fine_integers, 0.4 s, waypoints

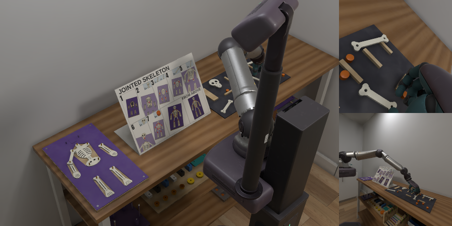R 495 -567 48, 0 0 -100, 22 -97 -1, 9, tips 18 29 107, 18 64 108, 6 43 74, -10 40 66, -21 39 60. Base. Camera -570 926 1364, 57 -49 -66, -65 -76 0
49513,-56651,4803,-31169,-3519,19,930,1787,2948,10657,1753,6444,10826,632,4313,7380,-964,3996,6600,-2142,3910,5952,0,0,0

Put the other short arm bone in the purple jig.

50935,-57600,373,-31170,-3521,18,930,1784,2955,10656,1751,6471,10849,629,4334,7379,-966,3998,6578,-2127,3911,5888,2,4,0
